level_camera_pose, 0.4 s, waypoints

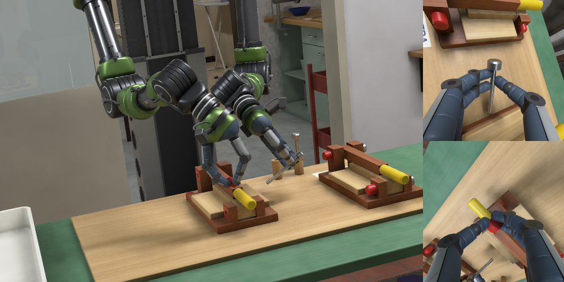R -15 462 1412, 12 99 -10, -92 15 35, 8, tips 0 -14 145, 12 5 144, -12 17 147. L 126 482 1562, 54 80 -26, -5 -28 -96, 3, tips 0 9 145, 12 -11 146, -12 -11 146. Base. Camera 586, -3 26 97, 99 12 0
R496616603512599490408515535008t500500500i500500500m500500500 L531620641554580474495472404003t500500500i500500500m500500500 B500500500

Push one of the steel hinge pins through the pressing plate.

R486621599521597513419510558000t500508497i500501500m500485495 L534625625527595486516481403000t500489495i500509496m500509496
